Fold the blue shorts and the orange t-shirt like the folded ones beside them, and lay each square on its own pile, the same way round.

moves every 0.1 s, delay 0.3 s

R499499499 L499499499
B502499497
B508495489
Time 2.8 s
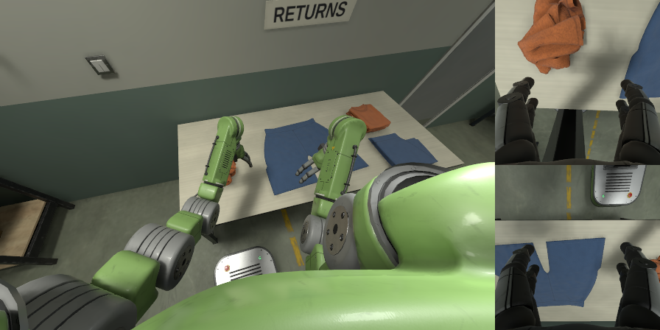C558 R570651335500600500403500475126t518426647i518574647m482574647r482426647e546613266 L483669356500600500597500525126t518574647i518426647m482426647r482574647e462626284 E485558

B516490478
R501501501 B524485467
B531481457
B538476447
L502501502 B543472439
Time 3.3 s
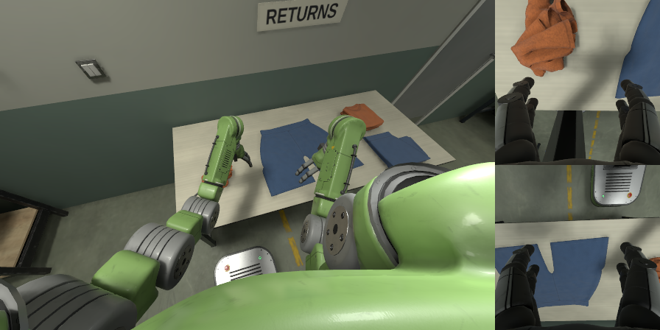C557 R570650336500600500403500475126t518426647i518574647m482574647r482426647e547613268 L483668357500600500597500525126t518574647i518426647m482426647r482574647e463626287 E485558

B547469433
B550467429
B552465425
B552464423
B552464424
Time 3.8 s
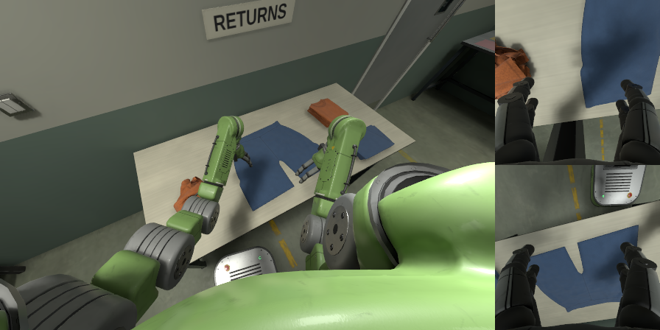C558 R570651335500600500403500475126t518426647i518574647m482574647r482426647e546613266 L483669356500600500597500525126t518574647i518426647m482426647r482574647e463625284 E485558

B551465426
B549467429
B546470435
B541473442
B535477450
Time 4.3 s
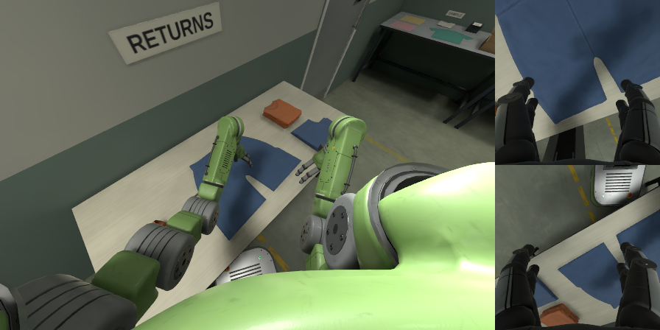C558 R570651334500600500403500475126t518426647i518574647m482574647r482426647e546613265 L483669355500600499597500525126t518574647i518426647m482426647r482574647e462626283 E485558

B529482459
B522487469
B514492480
B506496491
hold
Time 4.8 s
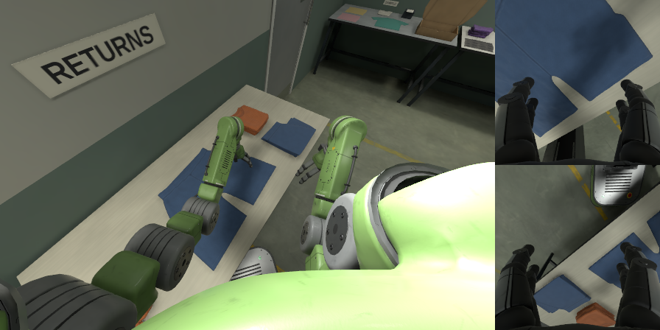C558 R570651333500600500403499475126t518426647i518574647m482574647r482426647e544613263 L483669355500600499597501525126t518574647i518426647m482426647r482574647e460626280 E485558

hold
hold
hold
hold
hold
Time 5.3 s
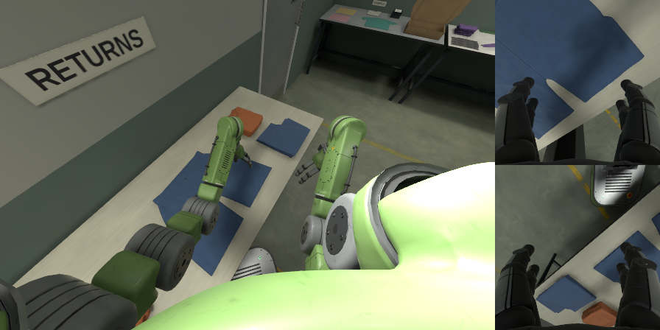C558 R570650334500600500403500475126t518426647i518574647m482574647r482426647e546613266 L483669356500600500597500525126t518574647i518426647m482426647r482574647e462626284 E485558

hold
hold
hold
R484513505500497500500t500501501i500499501m500499501r500501501 L483500500500497500500t500499501i500502501m500502501r500498501
R470527513500494500500t500508503i500489504m500489504r500511504 L467503503500494500500t500492503i500512504m500512504r500488504
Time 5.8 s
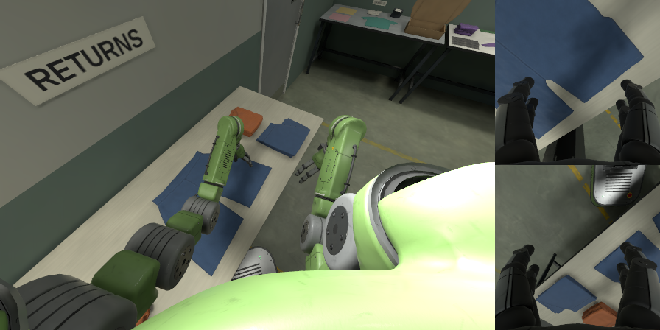C558 R570651334500600500403500475126t518426647i518574647m482574647r482426647e545613265 L483669356500600500597500525126t518574647i518426647m482426647r482574647e462626284 E485558

R464533515500493500500t500502500i500498500m500498500r500502500e496516503 L460505504500492500500t500498500i500502500m500502500r500498500
R463531513501492500500t500503499i500497499m500497499r500503499e495511500 L461505503500492500500t500497499i500502499m500502499r500498499
R462529509501492500500e495514500 L462504501500493500500i500499498m500499498r500501498e491503500
R463526505501493500500t500503499i500499499m500499499r500501499 L463504499501493500500t500497499i500502499m500502499r500498499
R465522502501493500500t500503499i500497499m500497499r500503499 L464503499501493500500t500496499i500503499m500503499r500497499
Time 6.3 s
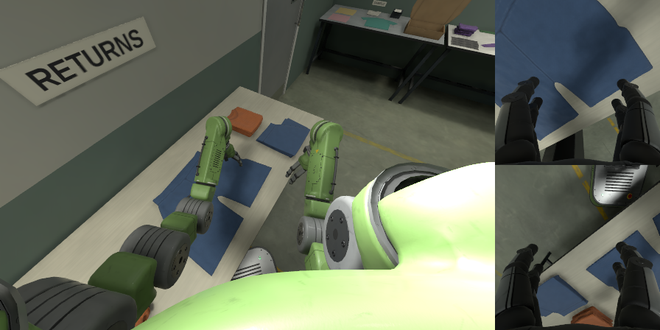C558 R558662340500600499406500467122t518430648i518568649m482568649r482432649e544619267 L470670357500600500594500534122t518570648i518432648m482432648r482568648e457627284 E485558

R465521500501493501500t500504500i500496500m500496500r500504500 L465504498500493500500t500495500i500504500m500504500r500496500
R466517499501493501500t500504500i500496500m500496500r500504500 L466505497500493500500t500496500i500504500m500504500r500496500
R466514497501493501500i500496500m500496500r500504500 L467506497500493500500t500497500i500505500m500505500r500495500
R465512493500494501500t500503500i500496500m500496500r500504500 L467505496500494501500t500498500
R462512490500495500500t500505500i500496500m500496500r500504500 L467505495500495501500t500495500i500504500m500504500r500496500
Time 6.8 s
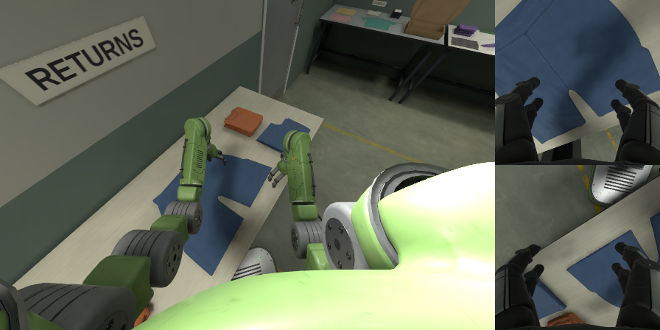C558 R538675343501600500412500453113t518435647i518565647m482565647r482435647e542626267 L450673358501600500588499547113t518564647i518436647m482436647r482564647e448629283 E485558

R459510485501495500500t500508500i500496500m500496500r500504500 L468506494500495500500t500497500i500504500m500504500r500496500
R458509482501495501500t500505500i500494500m500494500r500506500 L468506494500495500500t500495500i500504500m500504500r500496500
R458509478500495501500t500507500i500496500m500496500r500504500 L469506493500495500500t500493500i500504500m500504500r500496500
R458508476500495501500t500502500i500494500m500494500r500506500 L470507492500495500500t500495500i500504500m500504500r500495500
R458508473500495501500t500506500 L470507492500495501500t500493500i500505500m500505500r500495500
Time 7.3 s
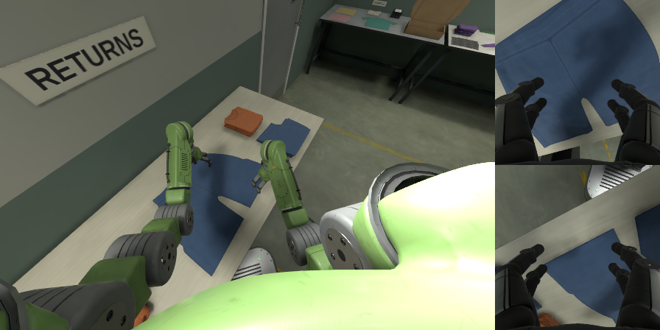C558 R517682337501600500417501444098t518444647i518558647m482558647r482442647e540630263 L433677356500600500583500556101t518559647i518442647m482442647r482558647e441630281 E485558

R459507471499495501500t500507500i500494500m500494500r500506500 L471507491501495501500t500493500i500507500m500507500r500493500
R461506469499495501500t500507500 L472507491501495501500t500493500i500505500m500505500r500495500
R464506467500494501500t500507500i500494500m500494500r500506500 L473507490500495500500t500494500i500505500m500505500r500495500
R469506466500494501500 L474506490500495500500t500495500i500505500m500505500r500495500
R473506465500495501500t500505500i500496500m500496500r500504500 L476507489500495500500t500495500i500505500m500505500r500495500
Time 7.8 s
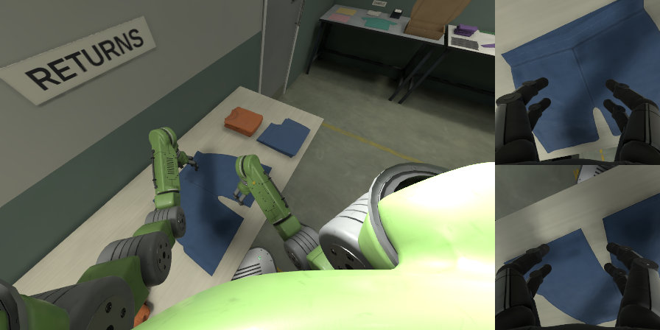C558 R497686325501600500422501437084t518451647i518551647m482551647r482448647e540632261 L418680352500600500578500563084t518549647i518449647m482449647r482551647e437631278 E485558

R475506464499496501500i500496500m500496500r500505500 L477507489500495501500t500496500i500505500m500505500r500495500
R477506463499495501500t500501500i500495500m500495500 L477507488500495501500t500499500i500505500m500505500r500495500
R478505463500495501500t500503500r500505500 L477507489500495500500t500497500i500505500m500505500r500495500
R479506463500495500500t500504500i500495500m500495500r500505500 L478507488500495500500t500496500i500505500m500505500r500495500
R478505463499495500500t500505500i500495500m500495500r500505500 L478506488500495501500t500495500i500505500m500505500r500495500
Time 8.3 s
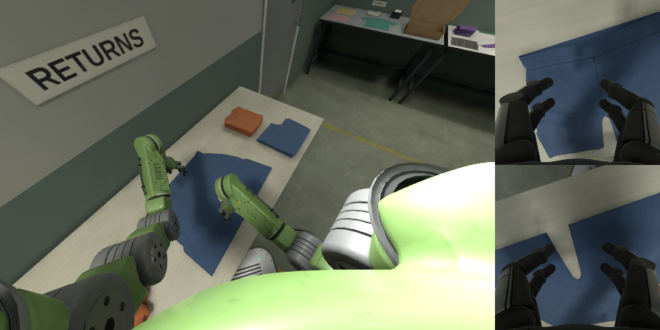C558 R480689304500600500429501430070t518459647i518545647m482545647r482456647e541634258 L403685347500600500571500570069t518541647i518456647m482456647r482544647e431632275 E485558

R478505462499495501500t500505500i500495500m500495500r500505500e496499501 L479507488500495500500t500495500i500505500m500505500r500495500
R479505461499495501500i500495500m500495500r500505500 L479507488500496500500i500505500m500505500r500495500
R480505460499496501500t500504500i500495500m500495500r500505500 L480507487500495501500t500492498i500512498m500512498r500488498
R480504460500496501500i500495500m500495500r500505500 L481508487500495501500t500481495i500527493m500527493r500473493
R481504459500495500500t500507498i500490498m500490498r500510498 L481507487500495500500t500497500i500503500m500503500r500497500
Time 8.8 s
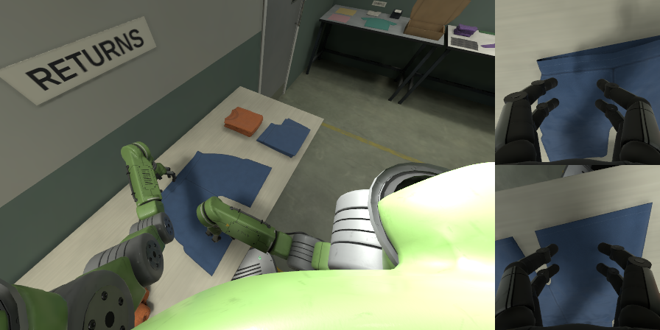C558 R469693285501600501436501423057t518465647i518538647m482538647r482462647e541635257 L392690341501600500565500576056t518535647i518463647m482463647r482537647e426632272 E485558

R482504458499495500500t500518495i500475493m500475493r500525493 L481507486500496500500t500499501i500502501m500502501r500498501
R483504457499495501500t500504500i500497500m500497500r500503500 L483508485500496500500t500505502i500492503m500492503r500508503
R484503455499495501500t500502500i500497500m500497500r500503500 L484508485500495501500t500501501
R485502457499496500500t500493502i500509503m500509503r500491503 L485507486500495501500t500501501
R491501473499497500500t500496501 L491504491
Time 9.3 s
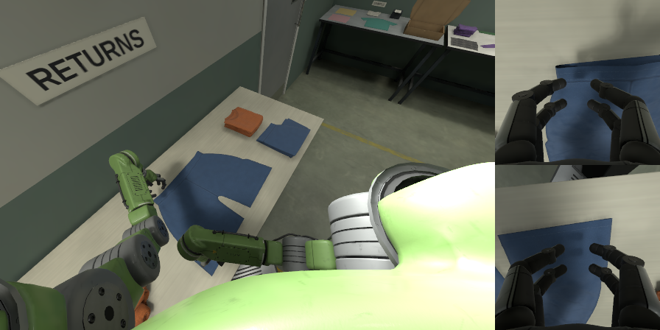C558 R458696263501600501442501418025t518479644i518519643m482519643r482481643e535636257 L381694334501600500558500582037t518527646i518474646m482474646r482525646e423633269 E485558

hold
Rt500499501
hold
hold
R501500499
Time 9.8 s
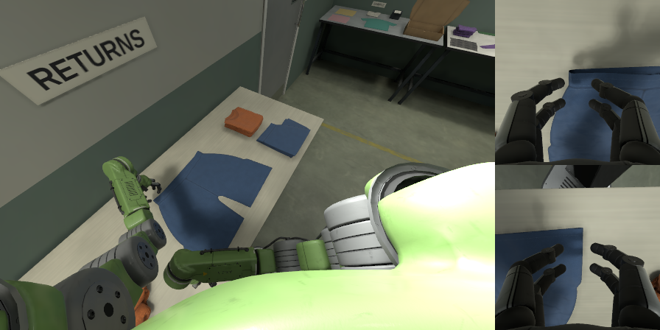C558 R454696251501600500446501416040t518472646i518528646m482528646r482472646e531636256 L377697331500600500554500584040t518528647i518473646m482473646r482527646e422633268 E485558

L501498498
L502498498
L502498499
hold
hold
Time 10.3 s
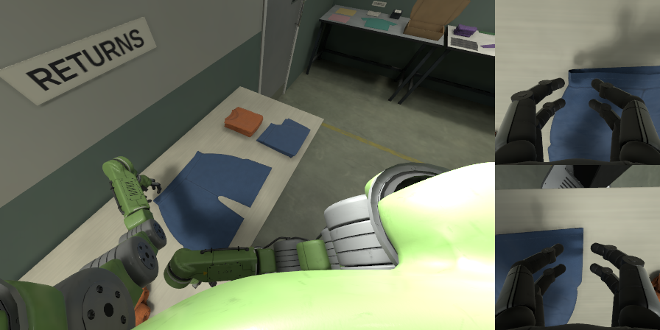C558 R454696251500600500446500416040t518472647i518528646m482528646r482472646e531636256 L377696330500600500554500584040t518528647i518473646m482473646r482527646e422634268 E485558

hold
R502507498 L502506497501499500500
R502514497 L502514495
R502517497500499501500 L503518493500499500500
R502517497 L503517494500499500500
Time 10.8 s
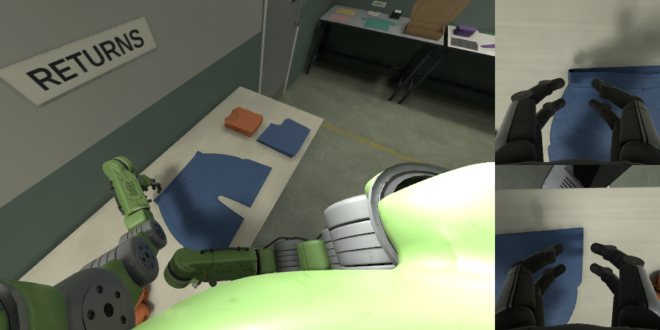C558 R454697251500600500446500416040t518472647i518528646m482528646r482472646e531636256 L377696331500600500554500584040t518528647i518473646m482473646r482527646e422634268 E485558

R502517497 L503517495
R502517497500499500500 L502517495500499500500
R502517497 L502516495
R502515497500499501500 L502515495501498501500
R501509497 L502509496
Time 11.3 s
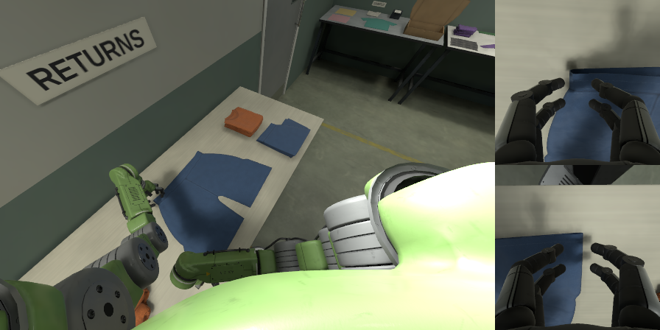C558 R454707250500600500447500415040t518472647i518528646m482528646r482472646e531638256 L378707328501600500552500585040t518528647i518473646m482473646r482527646e423635266 E485558

R501503498
hold
hold
hold
hold
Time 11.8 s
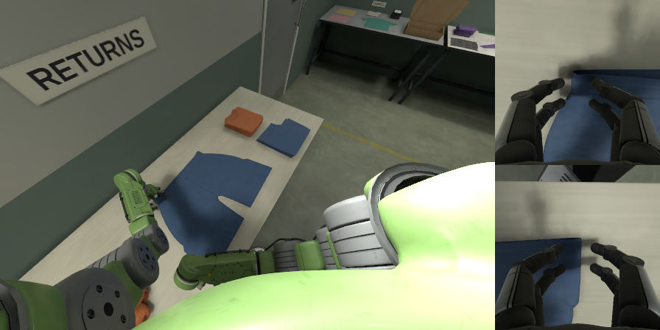C558 R455711249499600500448500414040t518472647i518528646m482528646r482472646e531639256 L378711326500600501551499586040t518528647i518473646m482473646r482527646e424636265 E485558

hold
R502499499
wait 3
R501500500 L501500499
R501502500 L501501499
R501503499 L501502500
R501503499 L501502500
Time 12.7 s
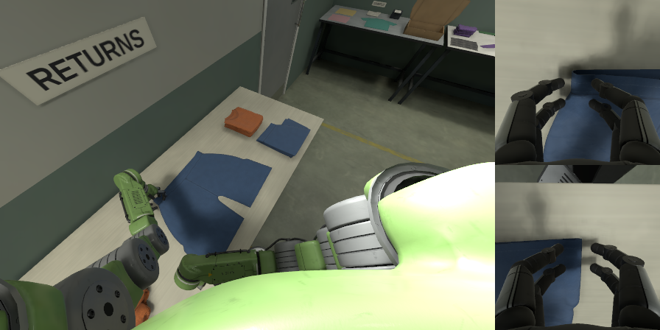C558 R455711249499600500448500414040t518472647i518528646m482528646r482472646e531639256 L378711326500600501551500586040t518528647i518473646m482473646r482527646e424636265 E485558

R501503499 L502502499
R501503499 L502502499
R501503499 L501502499
R501504500 L501501500
R501504500
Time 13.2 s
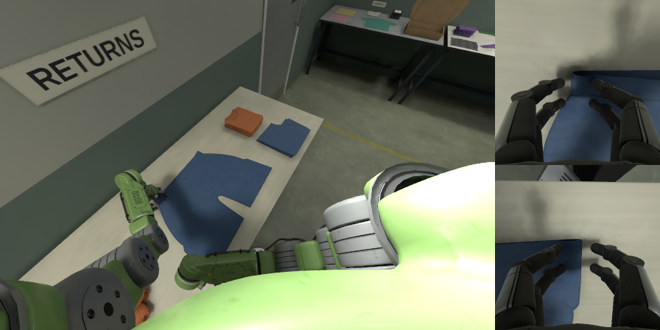C558 R455713249499600500448500414040t518472647i518528646m482528646r482472646e531639256 L378713326500600501551500586040t518528647i518473646m482473646r482527646e424636265 E485558

R501504499 L501500499
R501503499 L501501499
R501503500 L501502499
R502504500 L501502499
L501502499
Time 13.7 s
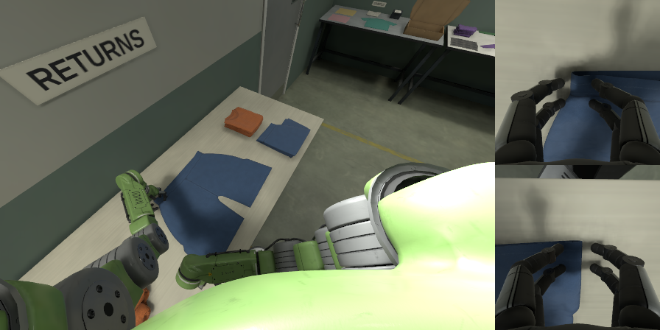C558 R455715249499600500448500414040t518472647i518528646m482528646r482472646e531640256 L378714326500600501551500586040t518528647i518473646m482473646r482527646e423635265 E485558

Rr500500501 L501502500
hold
hold
Rr500499501 Lr500501501
Lr500502501
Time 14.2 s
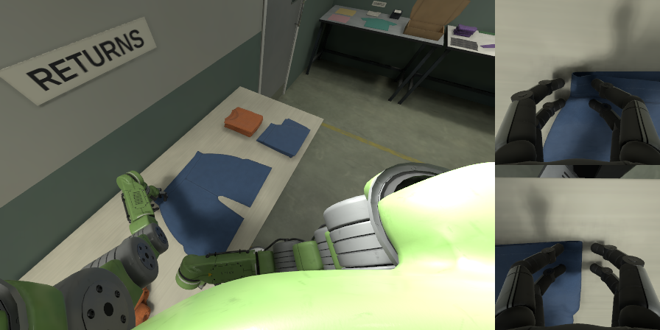C558 R454715249500600501448500414040t518472646i518528646m482528646r482472646e530640256 L378715327500600501551499586039t518528646i518473646m482473646r482527646e423635266 E485558

hold
R501503499
R501503499500500499500 L501501499500500499500
R501503499502500498500 L500502499502500498500r500503501
R502502499502500499500 L500502499503500498500
R502502499501500500500r500499501
R502503500 L501501499
Lt500501501i500499501m500499501
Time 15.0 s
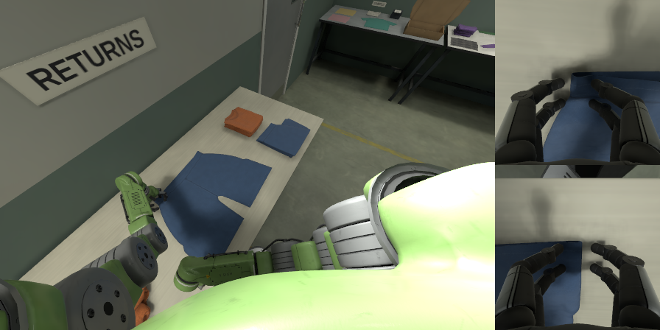C558 R454715249501600503448503415040t518472647i518528646m482528646r482472647e529639255 L378715327502600504551496586039t518528646i518473646m482473646r482527647e422635265 E485558

Rt500504499i500496500m500496499r500506499 L502502500t500497500i500504500m500504500r500495499
R502503501t500512497i500484496m500483496r500518495 Lt500489497i500514496m500514496r500484495
R503503502t500523492i500469488m500469488r500532487 L502502501t500479492i500529489m500529489r500470488
Rt500531486i500458478m500459478r500543476 L502502501t500472488i500537482m500537482r500462481
R502501501500500500500t500525489i500468483m500469483r500532482 Lt500477490m500529485r500471485
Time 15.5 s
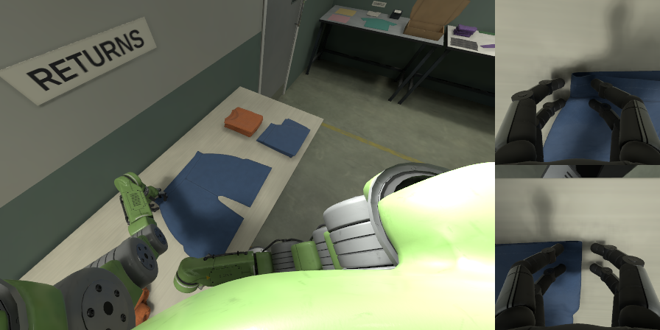C558 R454715249501600503448504415033t518475646i518524645m482524645r482476646e529639256 L378715327502600504551496586032t518525646i518477646m482476646r482523646e422635265 E485558

R502501501t500513495i500484494m500483493r500517493 L502500500t500489497i500514495m500517494r500484494
R503502501t500511496i500487495m500486495r500514495 L502501501t500494499i500509498m500511497r500490498
R503503501t500502501i500498501m500496501r500503501 L503501501t500497500i500505500m500507499r500494500
R503504502t500494504i500509506m500508505r500492505 L503501501t500496500i500505500m500507499
Rt500491504i500513506m500512505r500487505 L503502502t500498501i500501501m500504500r500498501
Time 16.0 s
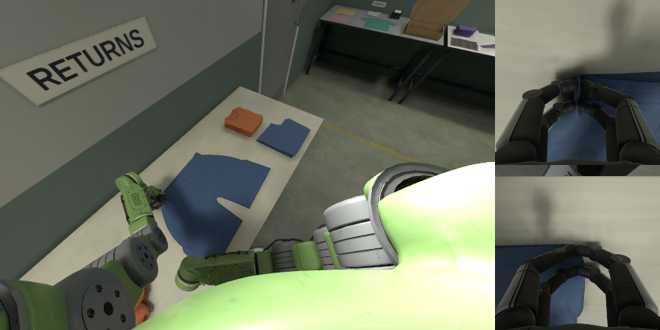C558 R455716250501600503448504415000t518491642i518505640m482506641r482495641e530640256 L379716328502600504551496586002t518510643i518493641m482491642r482507641e423635265 E485558

R504504502t500492504i500510505m500510504r500490504 Lt500494498i500508498m500510496r500492497
R504505503t500491505i500507503m500510504r500490504 L502502502t500496499i500507498m500509497r500493498
R505505503t500497502i500499500m500501501r500500501 L502502502t500492497i500513495m500514494r500487495
R505504503t500507497i500484493m500486494r500515494 Lm500515494
Rt500518491i500469483m500471484r500530484 L502502502t500484492i500523487m500525486r500477487
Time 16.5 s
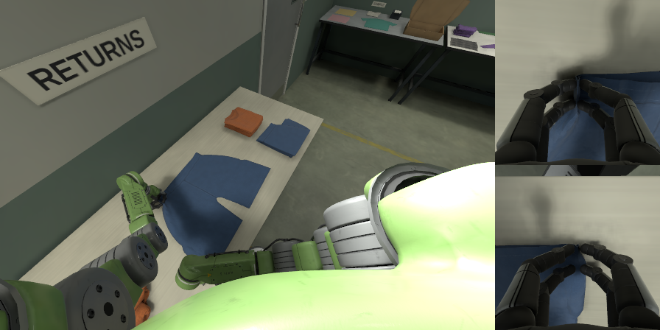C558 R455716251501600503448503415008t518489644i518513645m482511644r482489644e529640256 L379716329502600504551496586002t518509644i518492643m482490644r482507643e422635266 E485558

R504503502t500525485i500462474m500462474r500537474 L503502502t500480489i500529483m500531482r500472483
Rm500467477r500533476 L503501502t500476486i500534477m500536476r500467477
R503502502 Lt500475484i500536475m500538474r500465475
R503502502i500464475 L502501501
R503502502 L503501502t500475484
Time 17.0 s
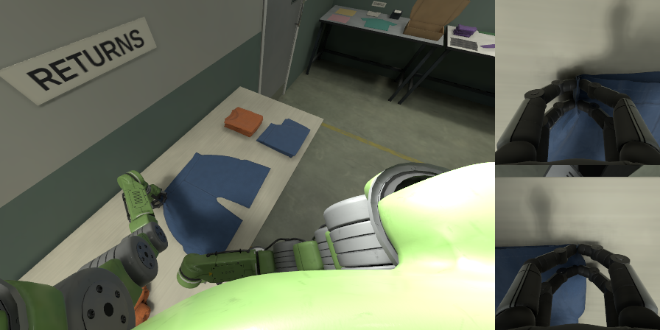C558 R456716252501600503448504415000t518493642i518508643m482505642r482495642e531640256 L380716329502600504551496586000t518508644i518492643m482491644r482506643e422635266 E485558

R503503501
R503503501m500467477
hold
L501502500
hold
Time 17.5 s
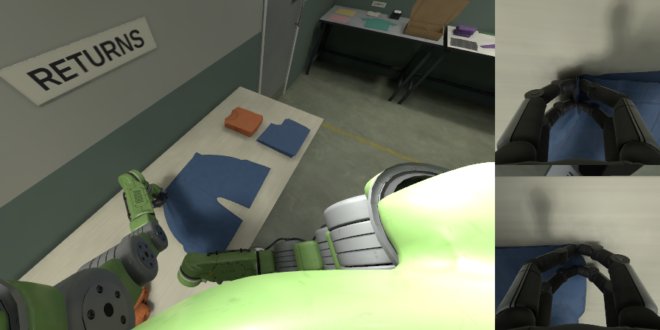C558 R456716253501600503448503415000t518493642i518508643m482505642r482495642e531640256 L380716330502600504551496586000t518508644i518492643m482491644r482506643e423635267 E485558

hold
R504494503 L502497501499501500500
R505486505499500500500 L503492502
R504480505499501501500t500523486 L503488503499501501500
R504478504499501501500 L503486503499501501500
R504479505 L503486503498501501500
R504479505499501500500 L503487503498501501500
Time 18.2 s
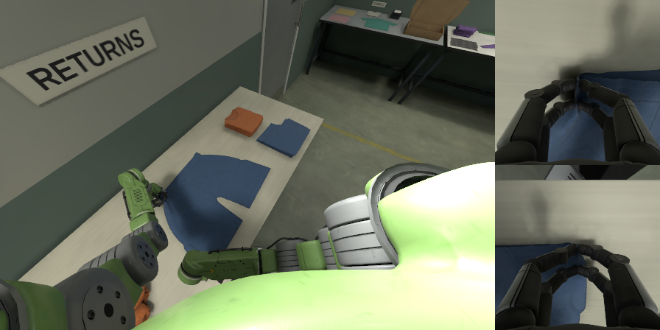C558 R458711254501600502448502415000t518493643i518507643m482504642r482495642e534639256 L381713330502600503552497585000t518508644i518492643m482491644r482506643e423635267 E485558

R504479506499501500500 L503487503499501501500
R505480506499501500500 L503488503499502501500
R505481507 L503488504
R505481507500502500500 L503488504500502500500
R505481507500503500500 L504488504500502500500
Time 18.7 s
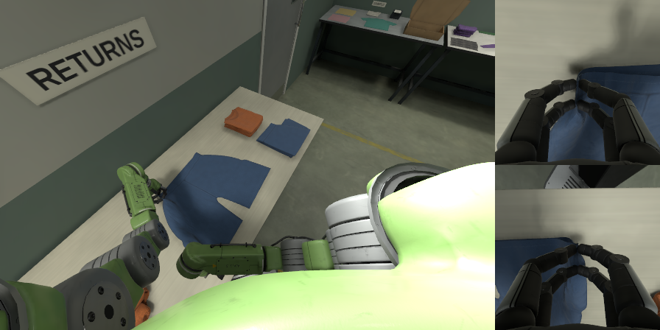C558 R459701257500600500446500416000t518493643i518507643m482504642r482495642e536638257 L382707332500600500554500584000t518508644i518492643m482491644r482506643e424634268 E485558

R505481507 L504488504500503500500
R506481507501502500500 L503488504500503500500
R506481508501503500500 L504489504
R506481509500503499500 L504489505500502500500
R506481509500502499500 L504489505500503500500
